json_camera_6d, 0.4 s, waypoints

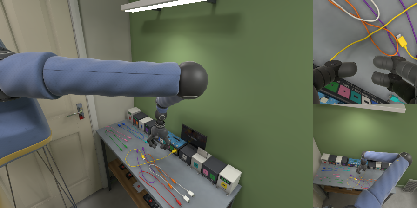R 14 299 1076, -5 89 46, -95 -18 25, 24, tips 0 -24 159, 15 22 160, -15 22 160. Base. Camera 814, 1 -91 -41
{"arm": {"position": [0.014, 0.299, 1.076], "rotation": [-0.304, 0.421, -0.854, -0.951, -0.183, 0.248], "gripper": 0.024, "thumb": [0.000, -0.024, 0.159], "index": [0.015, 0.022, 0.160], "middle": [-0.015, 0.022, 0.160]}, "base": [0.000, 0.000, 0.000]}

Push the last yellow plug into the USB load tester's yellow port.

{"arm": {"position": [-0.054, 0.281, 1.076], "rotation": [0.181, 0.423, -0.888, -0.983, 0.039, -0.181], "gripper": 0.024, "thumb": [0.000, -0.024, 0.159], "index": [0.015, 0.023, 0.160], "middle": [-0.015, 0.023, 0.160]}, "base": [0.000, 0.000, 0.000]}
